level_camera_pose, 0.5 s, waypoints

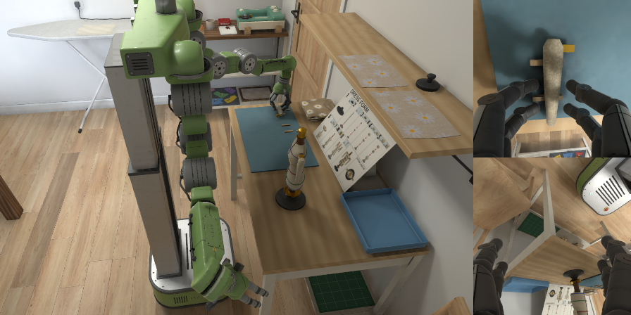R 22 927 483, 30 86 42, -75 -6 66, 126, tips 18 -74 147, 18 74 147, -18 74 147, -18 -74 147. L 241 1016 1563, -9 99 -5, -99 -10 -12, 35, tips 19 25 147, 18 -25 146, -18 -25 146, -18 25 146. Base. Camera 1049, 0 67 75, 100 -1 0
R505732371530586542425494566126t500500500i500500500m500500500r500500500 L560754641491599495401490488035t500500500i500500500m500500500r500500500 B500500500

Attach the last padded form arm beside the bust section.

L560754641491599495401490488025t500495500i500505500m500504500r500496500
